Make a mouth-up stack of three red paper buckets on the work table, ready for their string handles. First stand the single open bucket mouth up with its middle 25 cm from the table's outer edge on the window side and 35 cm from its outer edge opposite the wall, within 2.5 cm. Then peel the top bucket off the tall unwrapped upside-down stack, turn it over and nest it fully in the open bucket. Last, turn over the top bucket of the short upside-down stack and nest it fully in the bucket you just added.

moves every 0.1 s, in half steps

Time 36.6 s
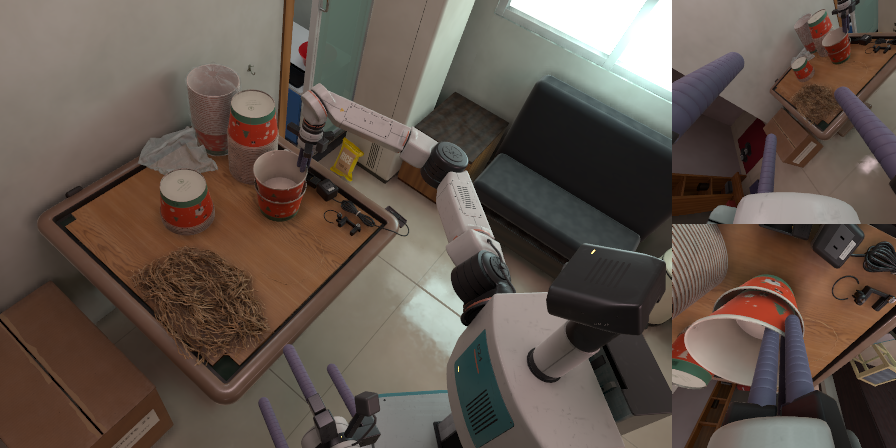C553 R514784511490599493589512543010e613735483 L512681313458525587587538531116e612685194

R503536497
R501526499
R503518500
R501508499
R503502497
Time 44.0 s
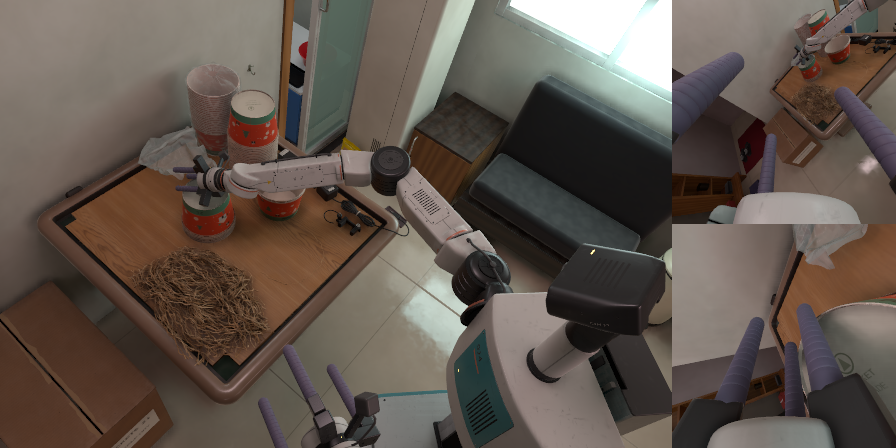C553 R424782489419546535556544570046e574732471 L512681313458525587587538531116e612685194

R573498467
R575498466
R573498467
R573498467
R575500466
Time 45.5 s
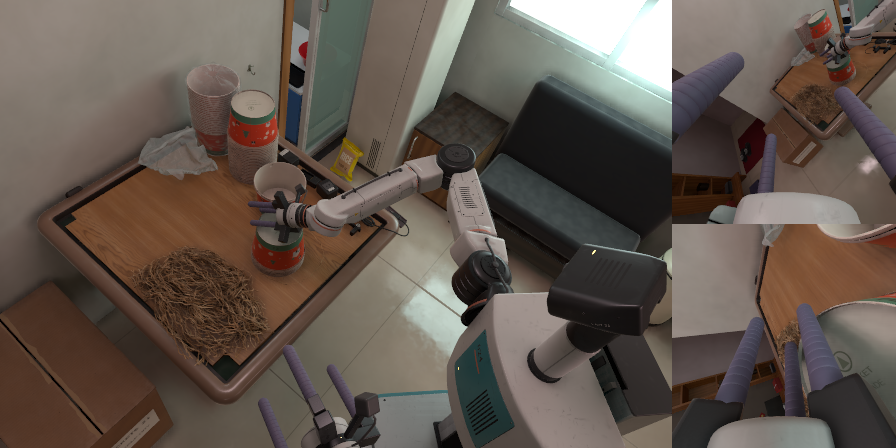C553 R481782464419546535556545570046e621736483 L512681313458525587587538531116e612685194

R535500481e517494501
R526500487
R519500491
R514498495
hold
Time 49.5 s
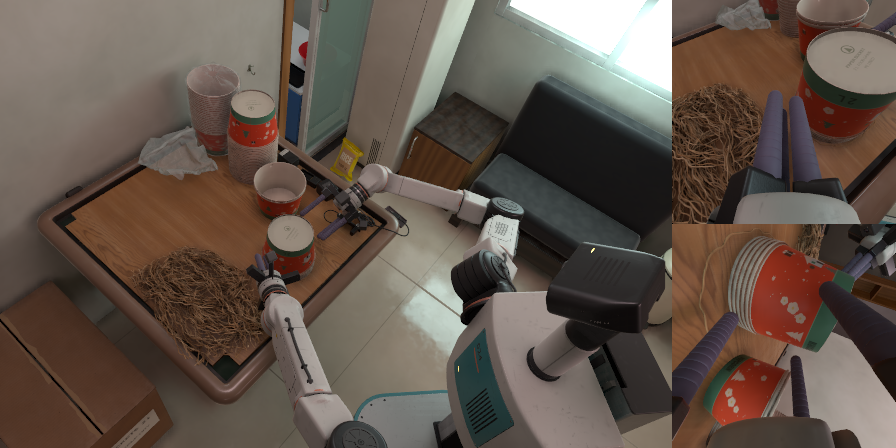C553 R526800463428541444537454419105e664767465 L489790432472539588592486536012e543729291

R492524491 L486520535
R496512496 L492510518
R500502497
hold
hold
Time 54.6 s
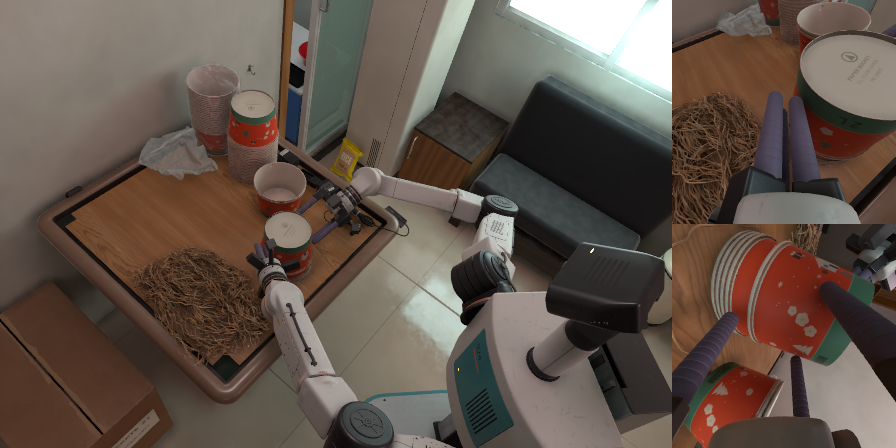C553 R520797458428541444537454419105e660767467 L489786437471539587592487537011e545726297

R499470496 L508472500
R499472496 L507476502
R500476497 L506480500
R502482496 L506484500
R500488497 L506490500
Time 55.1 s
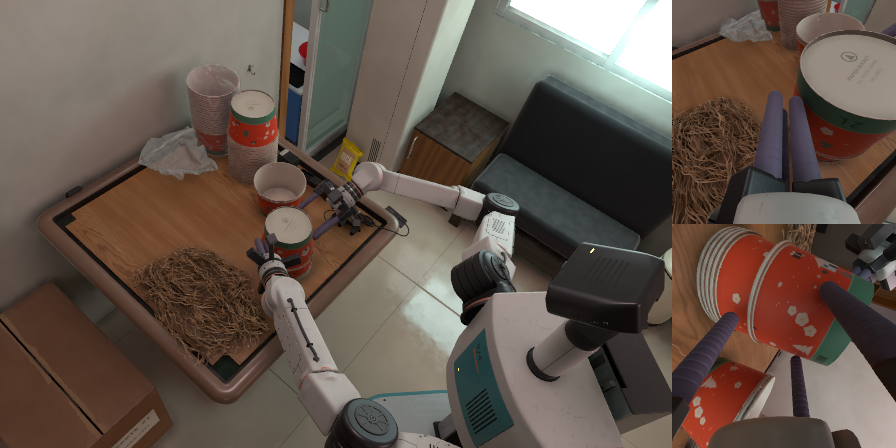C553 R520791458428541444537454419105e661766468 L489781437471539587592487536012e546721297

hold
hold
hold
hold
R502488496 L506488500
R502476496 L506478500
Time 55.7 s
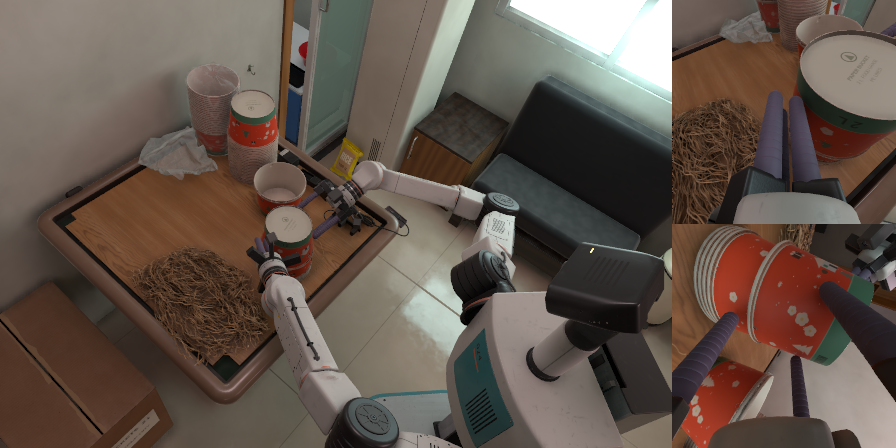C553 R519790458428541444537454419105e661766468 L489780438471539587592487536012e546720297

R502464496 L507464499
R500454497 L507456499
R500446497 L504448499
R500442497 L504444499
R500442497 L504442499
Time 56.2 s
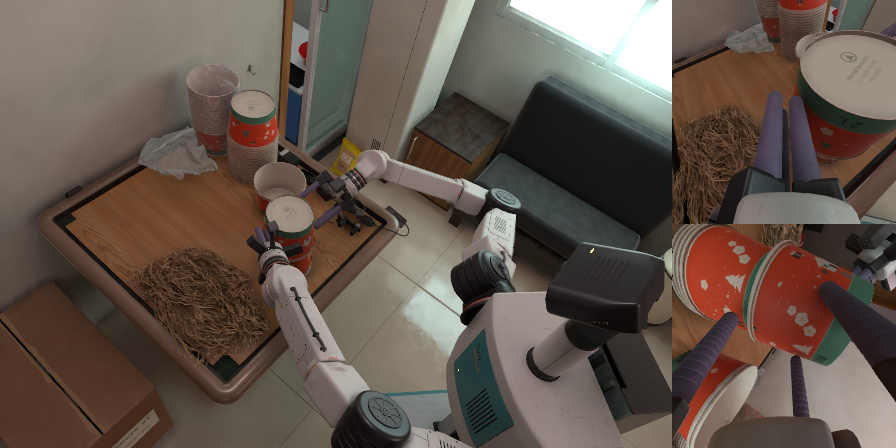C553 R519777458428541444537454419105e660763469 L489767437471539587592487536012e548710297

R500444497 L506444500
R500448497501500501500 L503450500
R500456497503500503500 L504458499
R497466500507500507500 L504468499
R497474503512500510500 L503476500
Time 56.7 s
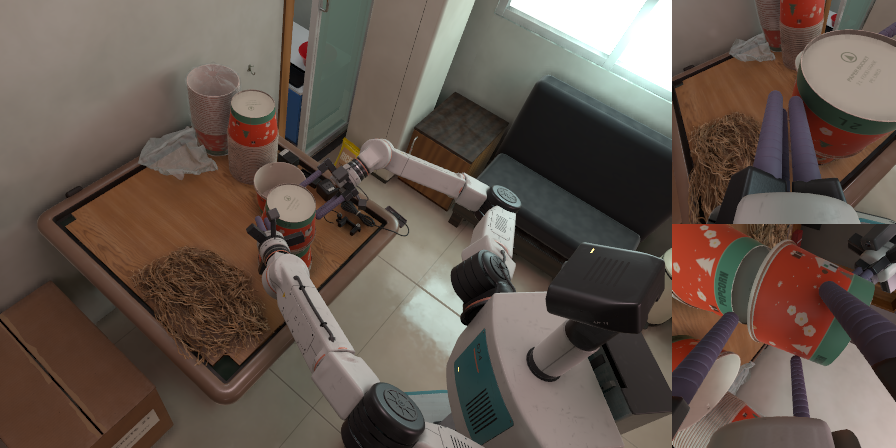C553 R519766459427541446539459417105e659761470 L489756437471539587592487536012e551701298

R496482504518500513500 L503486500
R494488505522500518500 L504490499
R494492505523498519500e504504496
R493494507525500521500
R493492507528500521500
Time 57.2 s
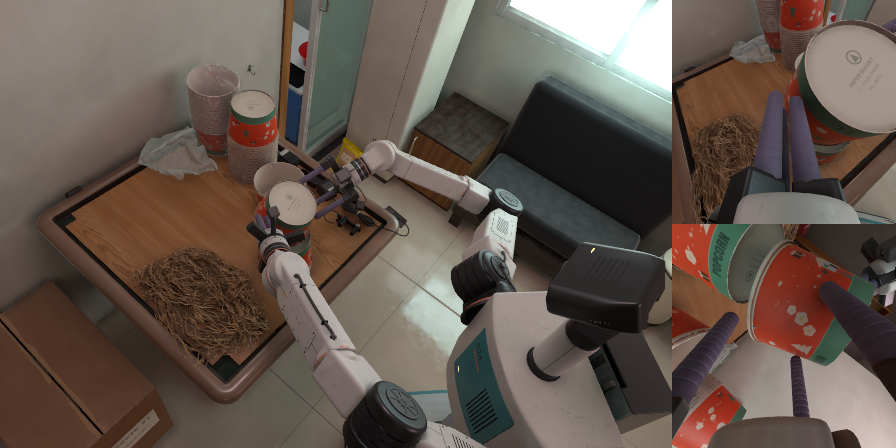C553 R517765461420538454544484411105e661762469 L489754437471539587592487536012e551700298

R493490507529500522500
R493490507529500522500
R493490507529500522500
R494490508529500522500
R494488505529500522500
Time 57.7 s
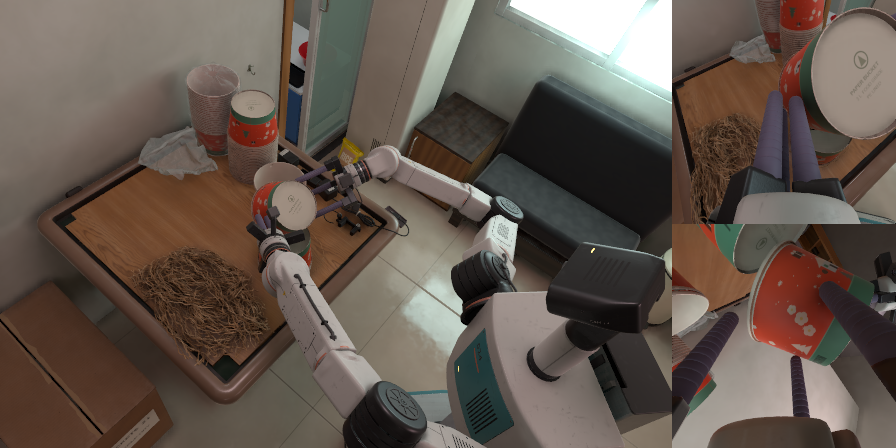C553 R515762464413532463544518412105e663767466 L489754438471539587592487536012e551700298

R494488505529500522500
R496488504527500524500
R496486504527500524500
R496486504525500521500
R497488503522500518500
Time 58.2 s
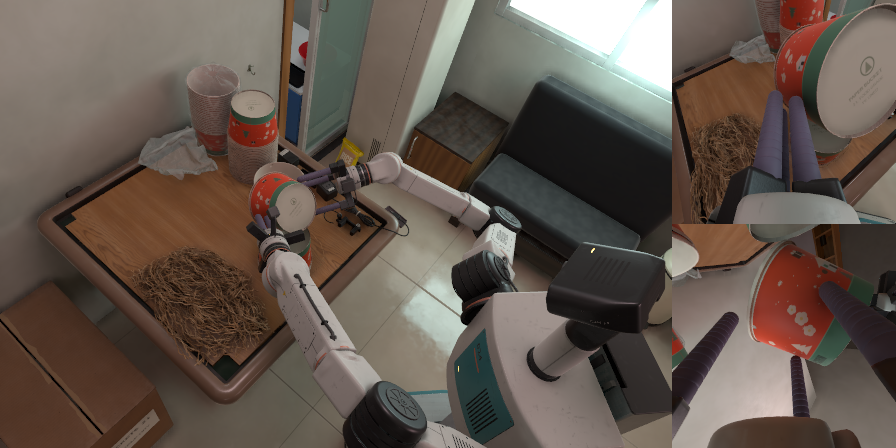C553 R513760466408523470538546419105e664774462 L489754438471539587592487536012e551700298

R499490501519500515500
R500492500512502510500
R500492497508502506500
R500494497504500504500
hold
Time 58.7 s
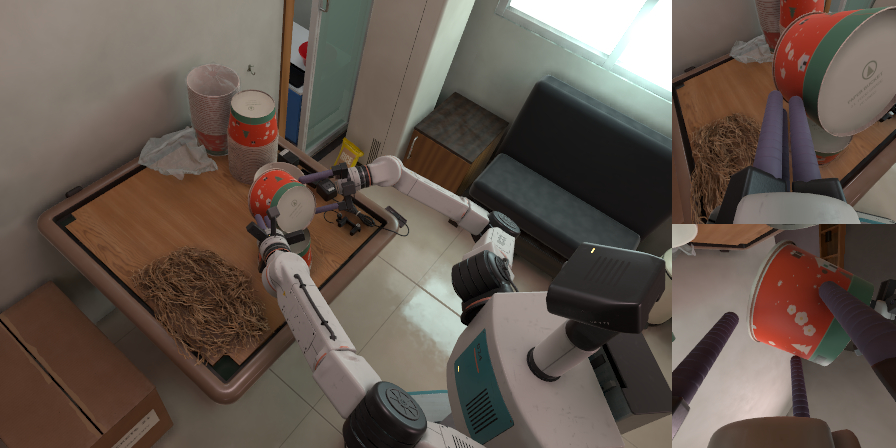C553 R513758466406517472533558425105e664778460 L489754437471539587592487536012e551700298

R501498499
hold
hold
R501496499504500502500
R500494500510500507500
R499492499514500512500 L501500499
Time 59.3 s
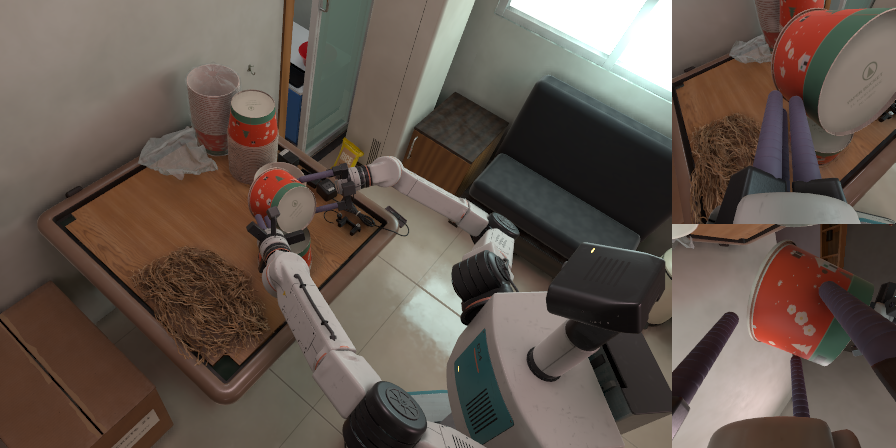C553 R513758467405515473531563428105e663779459 L489754438471539587592487536012e551700298

R499492499518500513500 L503502500
R500494500519500515500e497516491 L504504499
R500494500521500516500e502510493 L504504499
R500494500521500516500e503506494 L504506499
R499496499521500516500e503504494 L504506499
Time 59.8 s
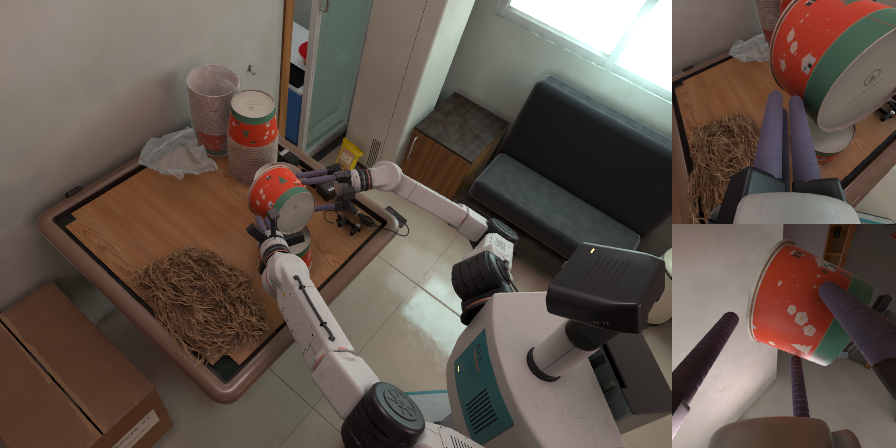C553 R512757467403506475520579442105e664782456 L489756438471539587592487536012e551701298

R500498497522502518500e502508493 L504508499
R500498497522500518500e500510492 L503508500
R500498497522500518500e497512491 L504510499
R500498497522500518500e497514491 L504510499
R502498496521500516500e495518491 L504510499
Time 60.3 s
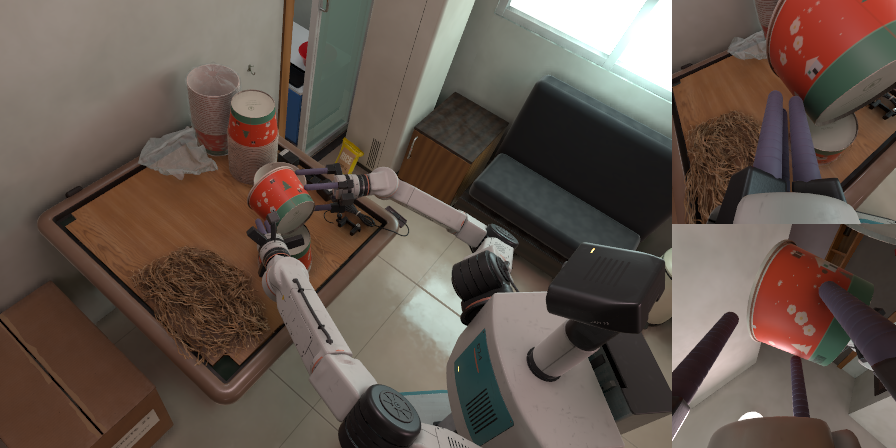C553 R512757467403495475506591460105e664785454 L489759438471539587592487536012e550703298

R503498494521500516500e495516491 L503508500
R504498496522500518500e497508494 L503508500
R503498497522500518500e499502499 L504508499
R503496494521500516500e499500501 L504508499
R504496493521500516500e499500501 L504508499
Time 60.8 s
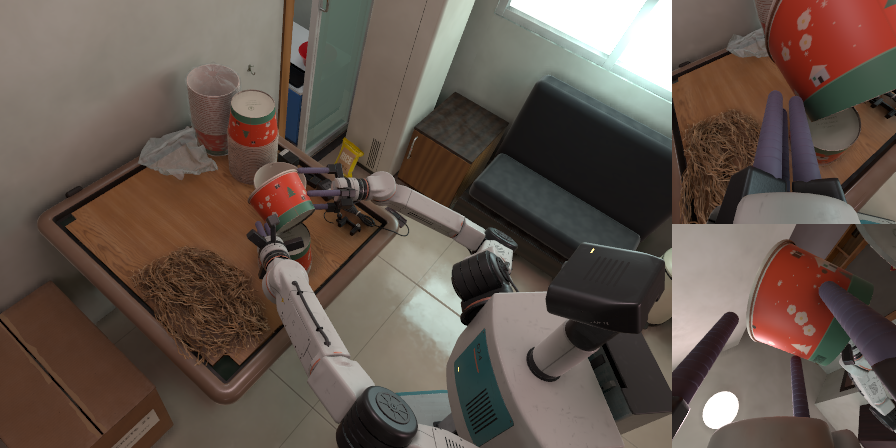C553 R513757467405485473491597479105e664787452 L489762438471539587592487536012e549706298

R504496493522500518500e497500503 L504506499
R504496493522500518500e494502503 L504506499
R504496493523500516500e493504501 L504506499
R503494492525500518500e490504501 L504506499
R505494490525500521500e490506501 L503504500
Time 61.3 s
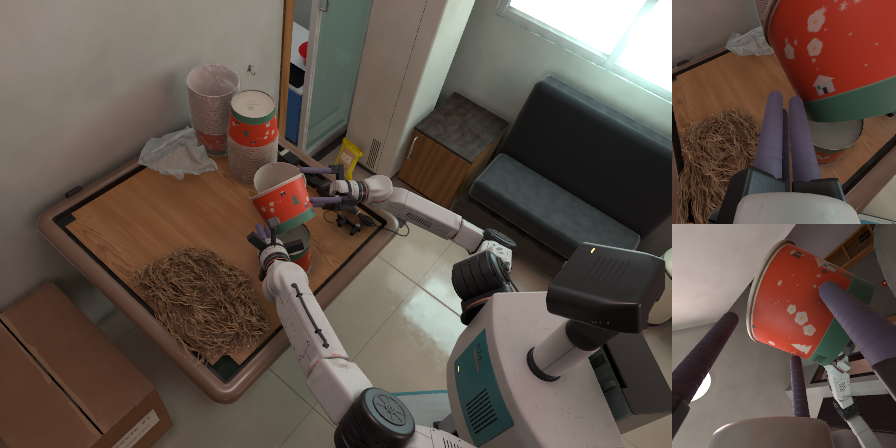C553 R514757466408475469474597500105e664788452 L489765438471539587592487536012e549707298

R507496490525500521500e490508501 L503506500
R507496490528500521500e487510501 L504508499
R508496488529500522500e484510501 L504508499
R508500488529500522500e483510499 L503508497
R509502486529500522500e483512499 L504510499
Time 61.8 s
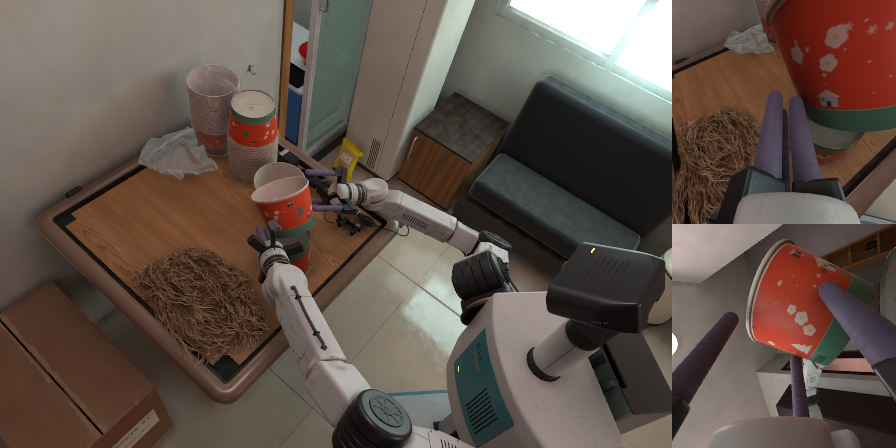C553 R515757463414466461455586525105e661790451 L489767438471539587592487536012e548709298

R509504486527500524500e482512501 L504512499
R509506486527500524500e480514499 L504514499
R509506486528498521500e479512501 L503512500
R509508486526498519500e479512501 L503512500
R509510486523500519500e482510501 L504514499
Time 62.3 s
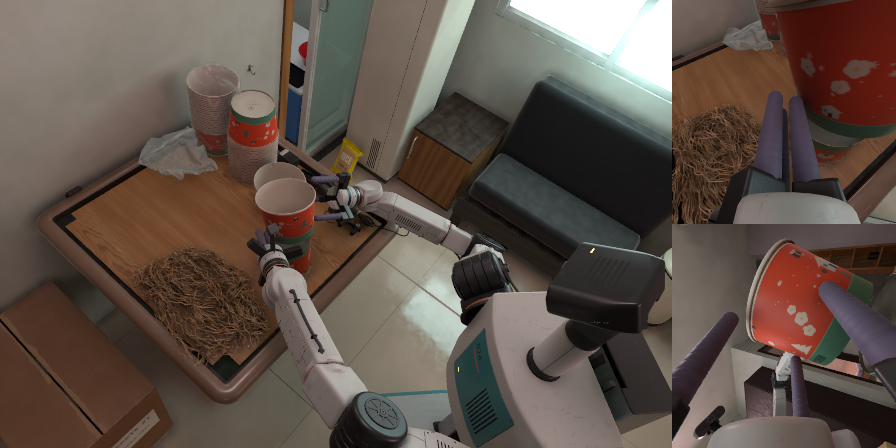C553 R518760461422461452439566544105e657793451 L489772438471539587592487536012e547713298

R508512488522500518500 L504514499
R506510489521500516500 L504512499
R506510489518500513500 L504512499
R505510490515500510500e490500507 L504512499
R505508490512498508500e492492512 L503508497
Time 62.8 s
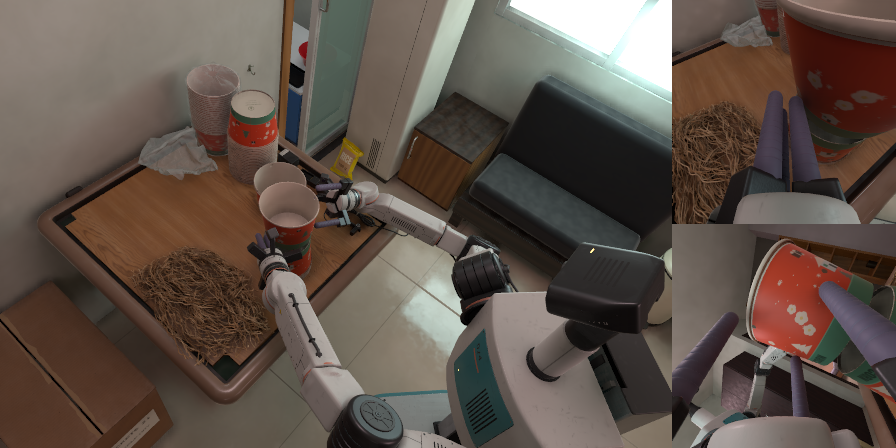C553 R519763459427459445432549554105e654796450 L489776438471539587592487536012e546716298

R504506493508498506500e495488513 L504504499
R503502494504500504500e497490511 L503502500
R502500496e497494508 L503502500
R502500496
hold
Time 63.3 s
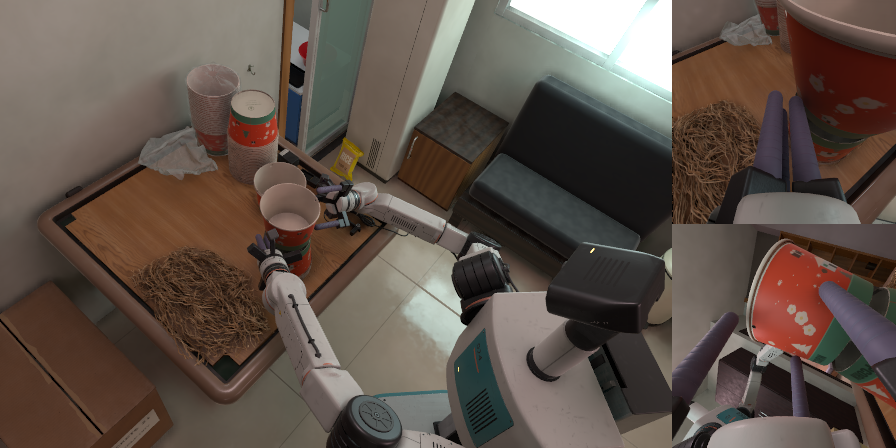C553 R519764458428459444431546556105e655794452 L489777438471539587592487536012e546717298

hold
hold
R500500494 L503502497
R499504496 L501504499
R499508496 L501506499
R502508496 L501508499
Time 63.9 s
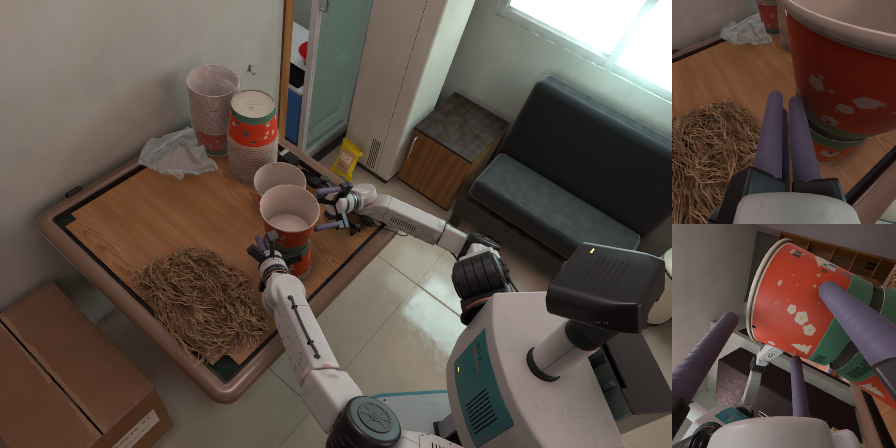C553 R519766458428459444431546556105e654794452 L489778438471539587592487536012e546718298

R502508496 L503508497
R499508496 L503508497
R500508497 L503508497
R502506496 L503508500
R502504496 L503504500
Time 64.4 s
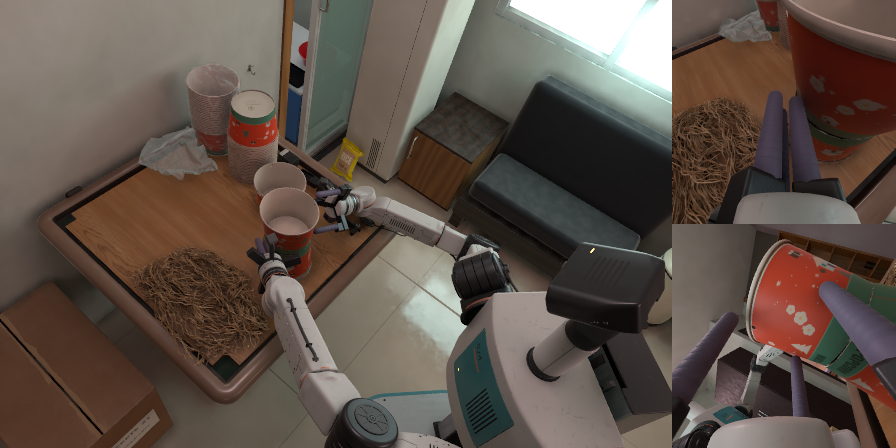C553 R519769458428459444431546556105e654795451 L489781438471539587592487536012e546721298

L504502499
R500500497 L503502497
R501500499
hold
R504498499 L500498497
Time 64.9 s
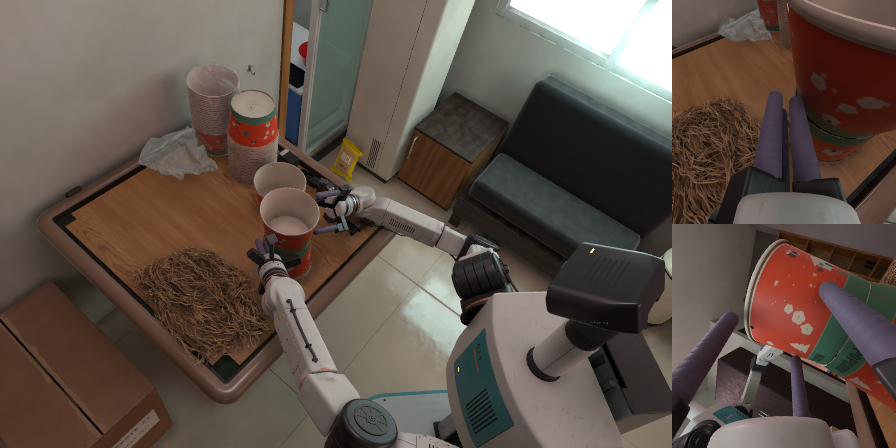C553 R519769458428459444431546555105e654795451 L489782438471539587592487536012e545722298

R506498500 L499498496
R507496502 L497498494
R507496502 L496496493
R507498502 L496496493
R508498503 L496496493
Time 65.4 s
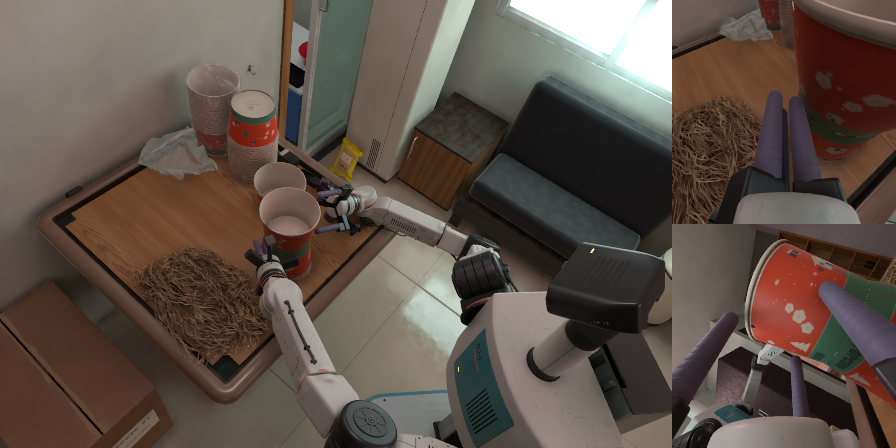C553 R520769459428459444431546555105e655795451 L488782436471539587592487536012e545722297

R510498505 L496498493
R508496503 L497498494
L497498494
R504498499
hold
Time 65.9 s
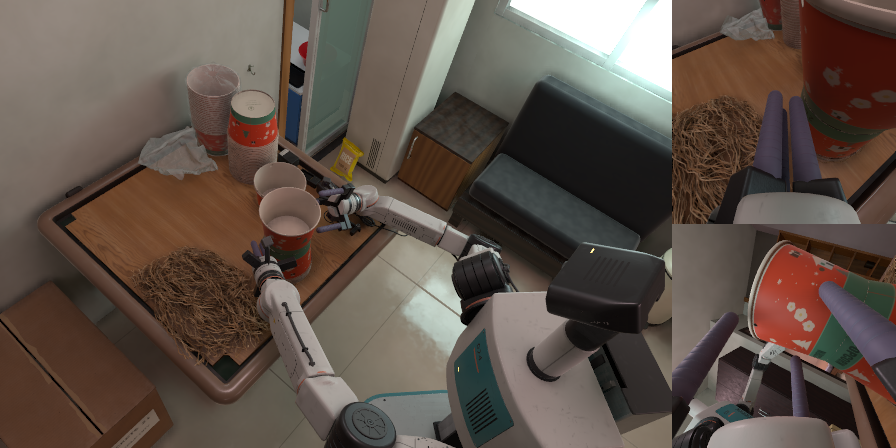C553 R522769460428459444431546555105e655794451 L486782436472539587592487536012e545723296

hold
hold
R504494502501500501497 L506492486
R508492503503500500500 L508486471
R510492502509498497495 L509480459
R511492500514496495493 L511478457
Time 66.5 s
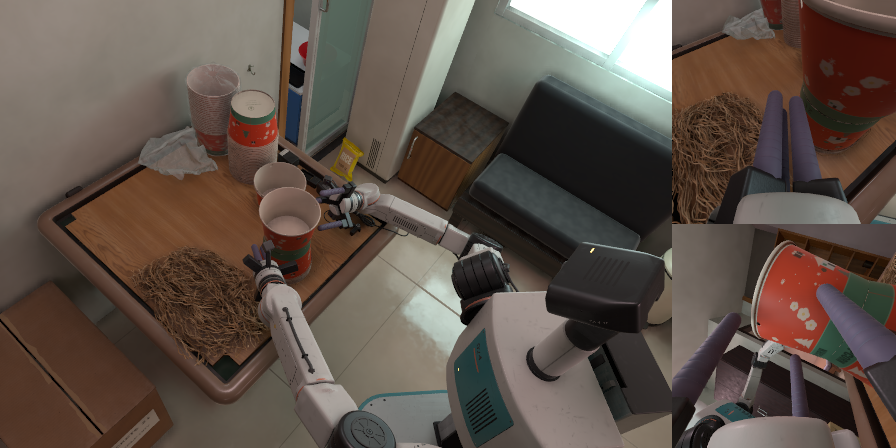C553 R523769461428461442431545556099e656793452 L487780430471539587592487536012e544720290

R511490503519494494500 L513478452
R511492503520492492496 L515478448
R511492503523492492500 L515474443
R513492502524492491495 L515472440
R514490503526492490500e504448534 L518472437
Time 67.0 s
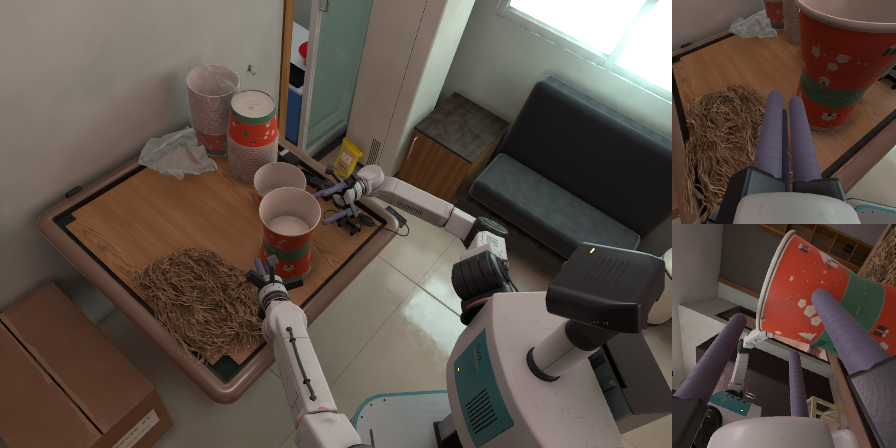C553 R525767462430479432430538560086e658782460 L491773416471539587592487536012e543712275

R514488503527492491495e503444535 L521472437
R514488503529492490500 L522472439
R513488505529492490495 L522474439
R511486503529490490500 L522474439
R510484502531490490494 L522474441
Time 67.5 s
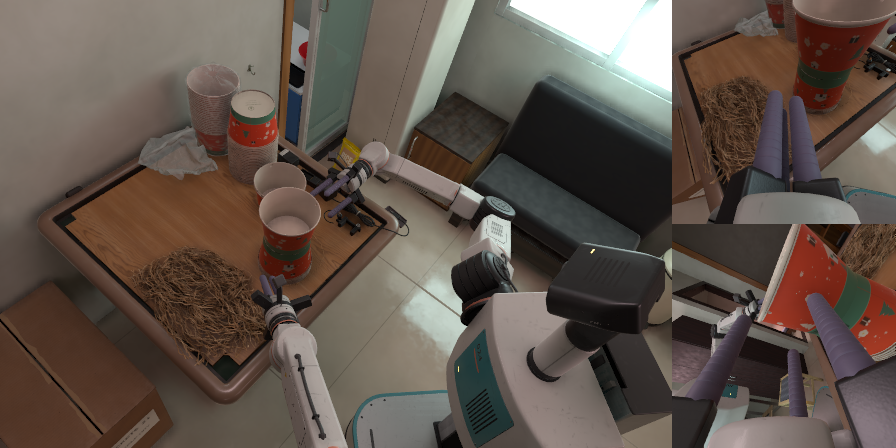C553 R528764464435505424428529564076e658768468 L496766399471539587592487536012e546705257

R510484502533490488500 L520474446
R510482502533490488494 L520476448
R510482502533492488500 L520478451
R508480500533490488494 L519480455
R506480500533490488500 L515482464
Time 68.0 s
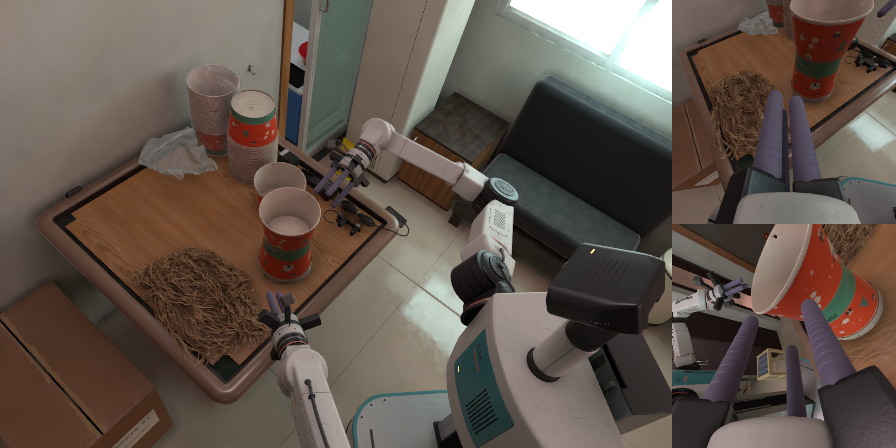C553 R531760464444536425425517564057e655755474 L501761385471539587592487536012e552699244

R503480500533490488495e478446520 L514486471
R501480499533490488500 L509492483
R499480496533490488494
R496482496533490488500
R496482496532490487500 L501498499
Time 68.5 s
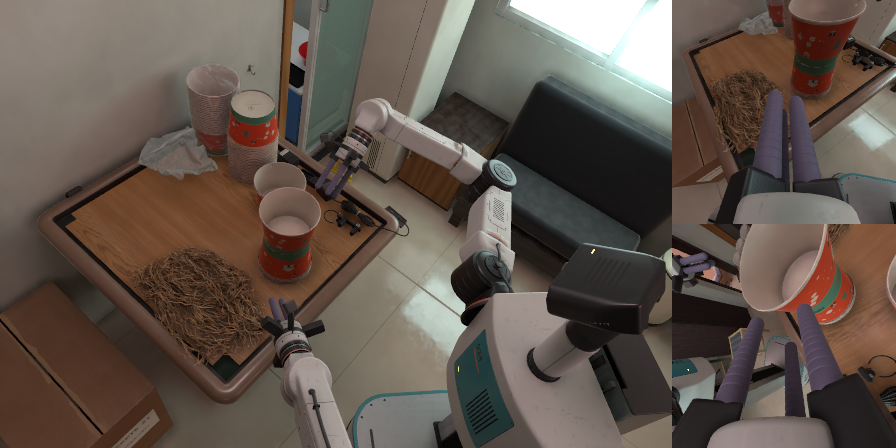C553 R530755464456564436420506560046e649743479 L503759382471539587592487536012e554697240

R496482493532492487500
R495482491531492490500
R493484493531490490500
R492486494530490488500
R490490493529492490500
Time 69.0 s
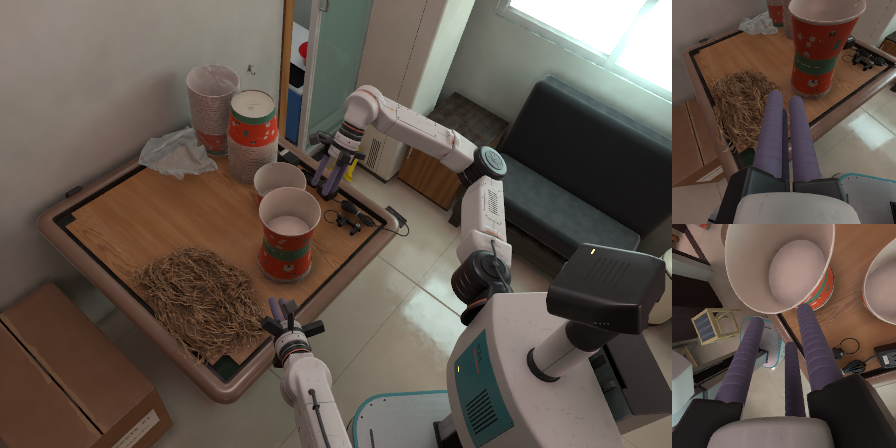C553 R528752463468583453416498554046e638734482 L503759381471539587592487536012e554697240

R490492493527492491500
R492494491526492490500
R492496491524494491500
R492500494523494492500
R493500496523492492500
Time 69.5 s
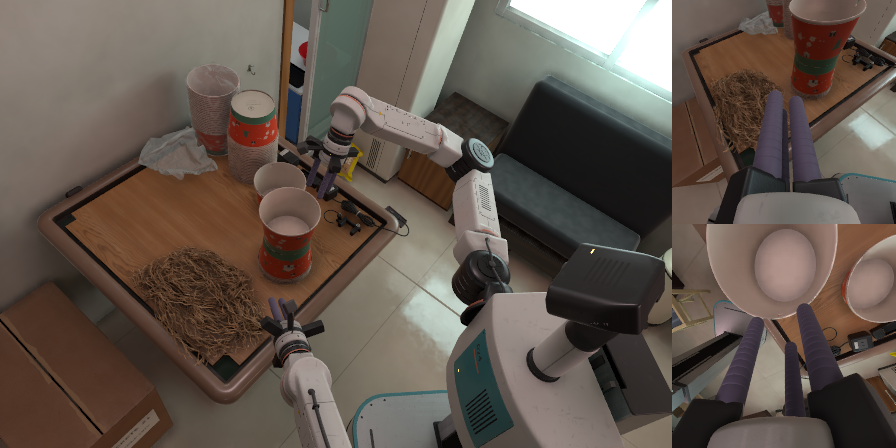C553 R525751462479594473412494547046e627730483 L502759381471539587592487536012e554697240

R495502494521494494500
R495502494519496494500
R495502494514496495500
R495502494510496496500
hold
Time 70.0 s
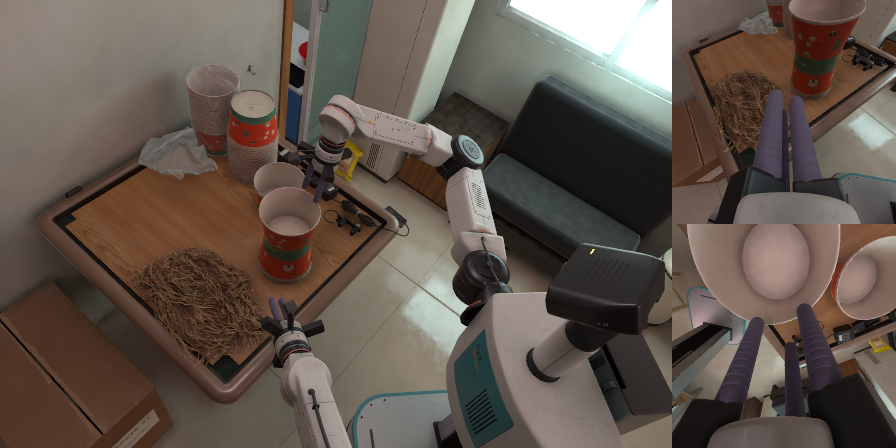C553 R522752460486598489409492541046e620728483 L503759381471539587592487536012e554697240

hold
hold
hold
hold
R502506496
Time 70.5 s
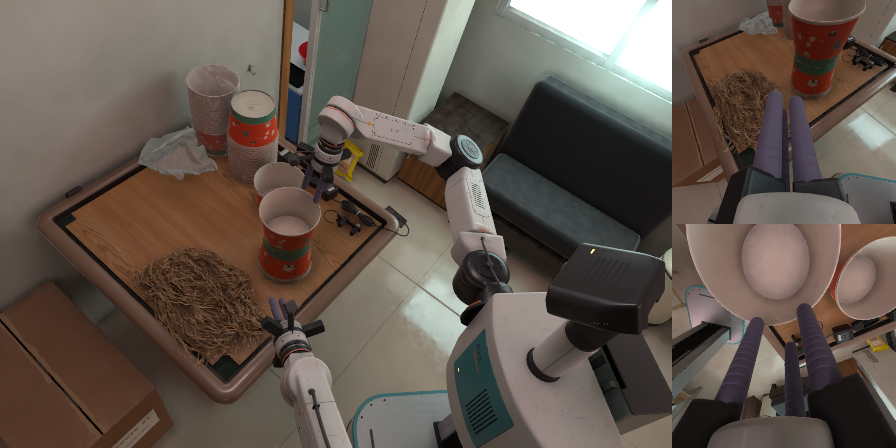C553 R522752460487599490409492541046e620728483 L503759381471539587592487536012e554697240

R502516493501500501497
R500526494
R499532493500500500492
R497532494
R500528497500500500492
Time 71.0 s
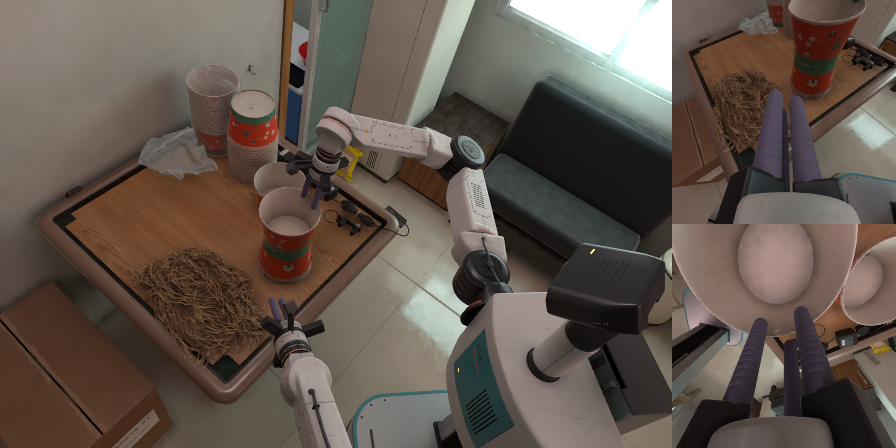C553 R521760459486599490409492541038e621729483 L503759381471539587592487536012e554697240

R503520497
R503512497500500500490
R503506500
R503502500501500501490
R504500502
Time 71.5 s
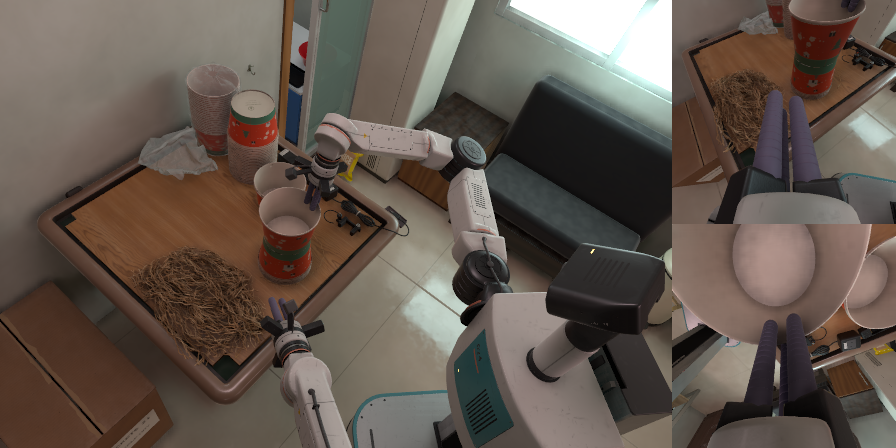C553 R522764459486599490409492541011e623729483 L503759381471539587592487536012e554697240

R506498500500500500497
hold
hold
R503498497500500500495
hold
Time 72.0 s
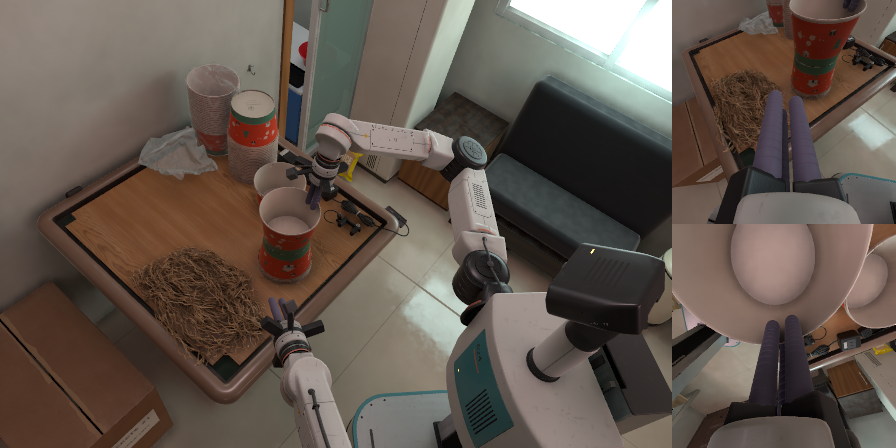C553 R522764460487599490409492541010e623729483 L503759381471539587592487536012e554697240

hold
R501498499
hold
hold
R501494499
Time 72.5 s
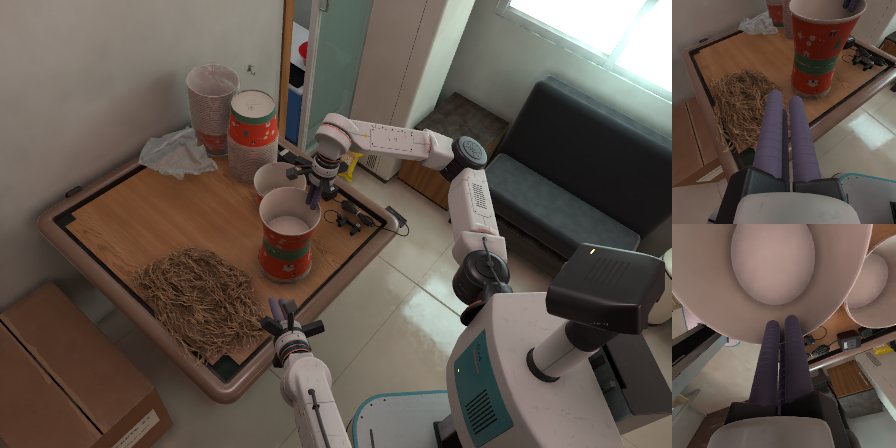C553 R522764460487599490409492541010e623729483 L503759381471539587592487536012e554697240

R501488499
R503482497
R503478497
R501476499
R501478499
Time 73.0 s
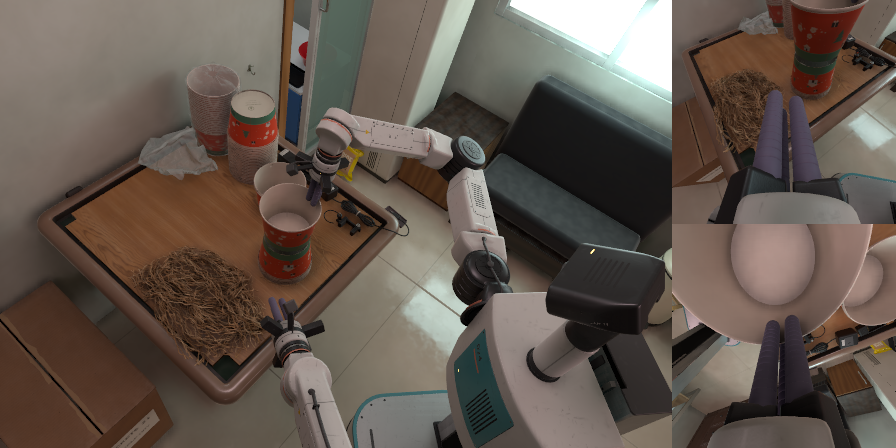C553 R522759460487599490409492541010e622729483 L503759381471539587592487536012e554697240

R503486497
hold
hold
R501494507500502500500
R501492518500506500500
R500490538500512500500
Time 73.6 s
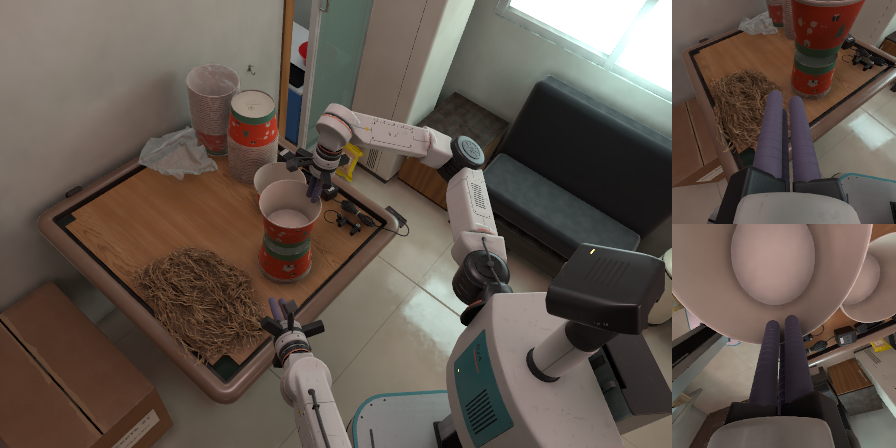C553 R522758461487599490410492542010e621729484 L503759381471539587592487536012e554697240

R497490558501518501500
R495492573501522501500
R493494583500526500500
R493498589500528500500
R490502589501528501500
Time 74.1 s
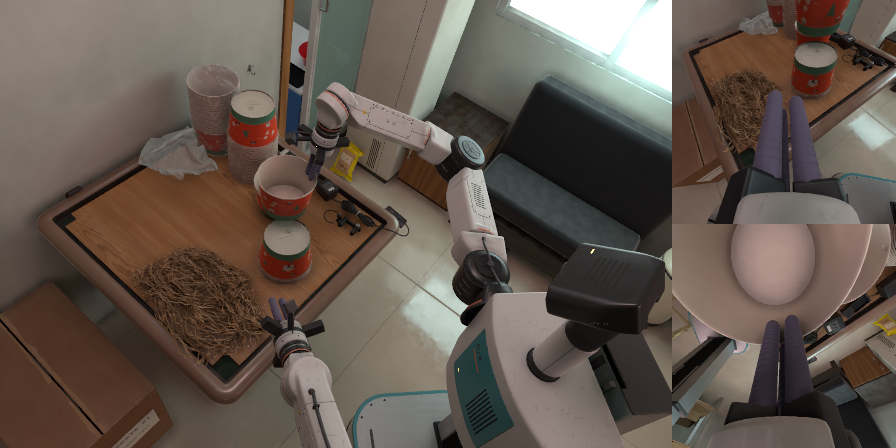C553 R520757482485599492421493561010e621729483 L503759382471539587592487536012e554697240

R490504583503526500500
R490506575503524500500
R491512563501522501500
R494518552501518501500
R497526535501510501500e499498499
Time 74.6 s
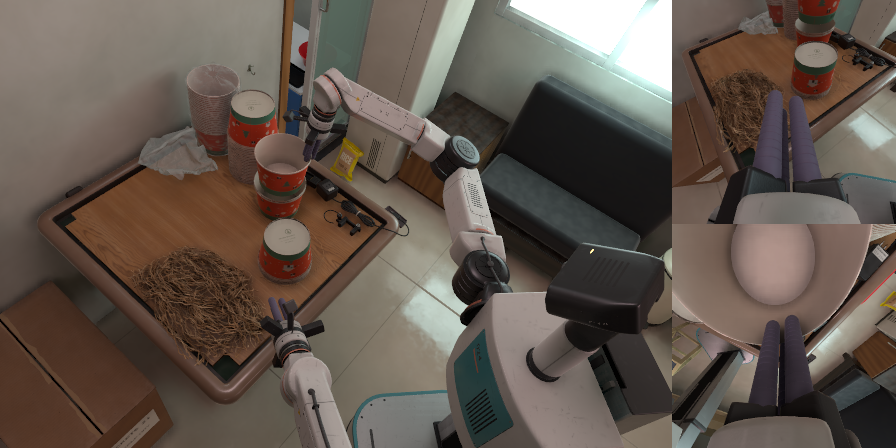C553 R517761502484599496436493577010e618730483 L502759381471539587592487536012e554697240

R499534520501506501500e503496500
R500542508
R501548501501502501500
R501548499
R501544499
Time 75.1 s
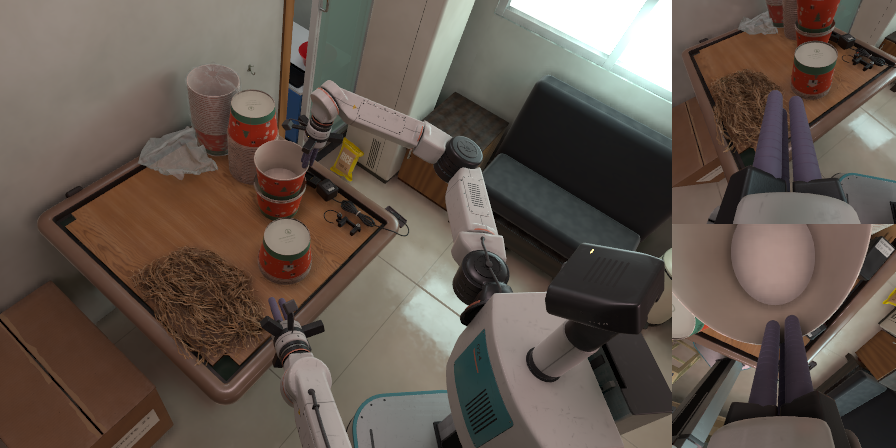C553 R516773505483599498439492579009e621730484 L503759381471539587592487536012e554697240

R503536497
R503526497
R503516497
R503508497
R501502499
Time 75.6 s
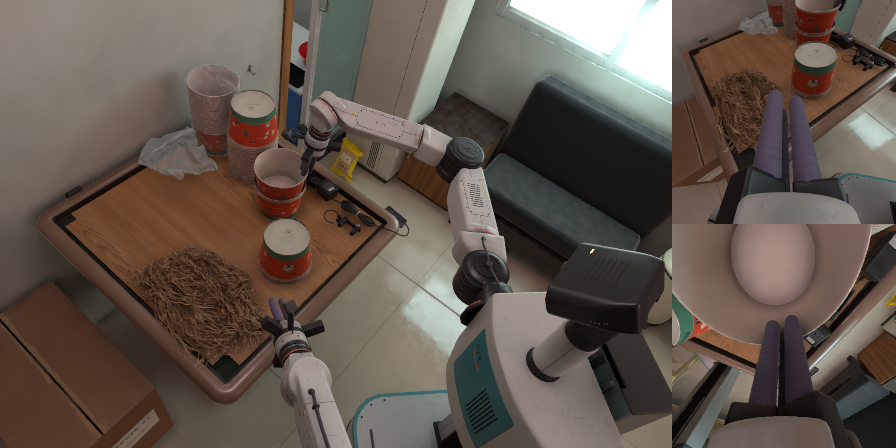C553 R516781505483599498439492579009e622730484 L503759381471539587592487536012e554697240

hold
hold
hold
R504504499
R506512500
R503520500
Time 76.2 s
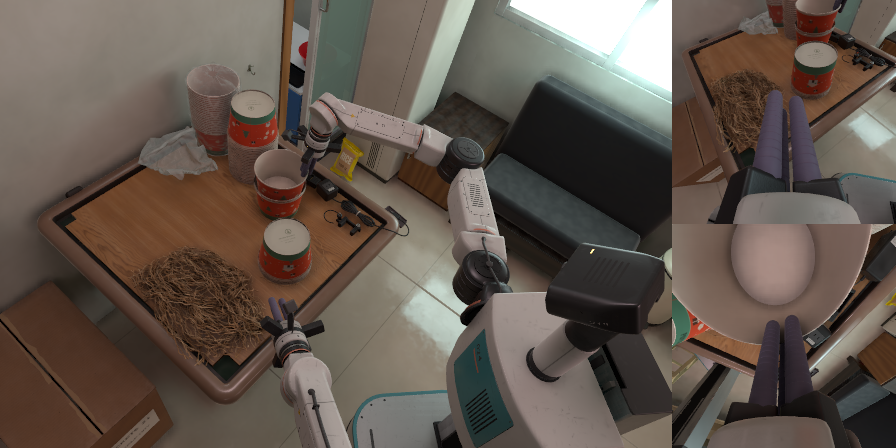C553 R516783506483599498439491579009e623731484 L503759381471539587592487536012e554697240

R501524499
R501522499
R503518497
R503512497
R503508497
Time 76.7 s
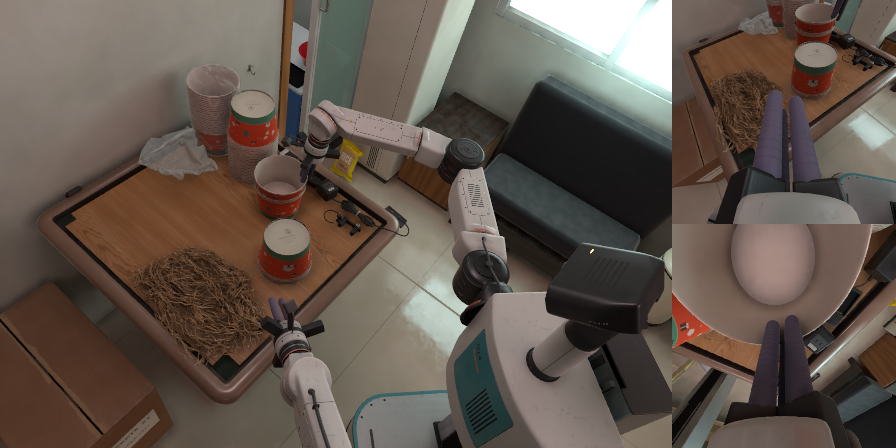C553 R516789506483599498439492579009e623731484 L503759381471539587592487536012e554697240

R501502499
R501500499500500500510
R501498499500500500504
hold
hold
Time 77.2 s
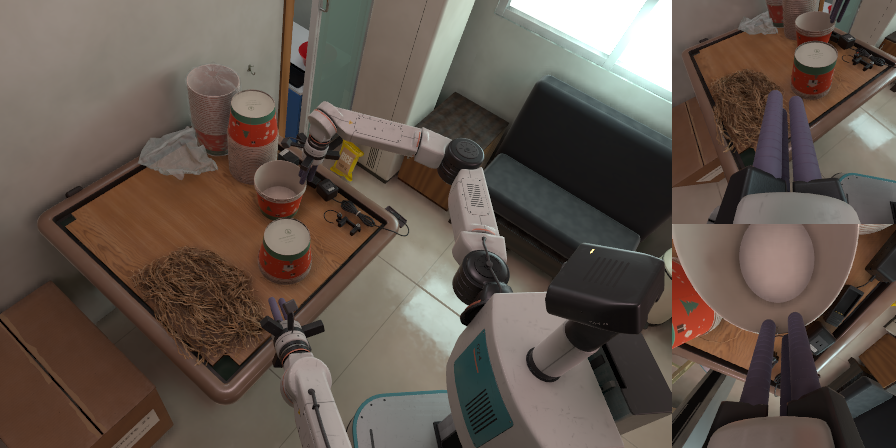C553 R516790506483599497439492579019e623731484 L503759381471539587592487536012e554697240

hold
hold
R503496497500500500504
hold
R501496499500500500510
hold
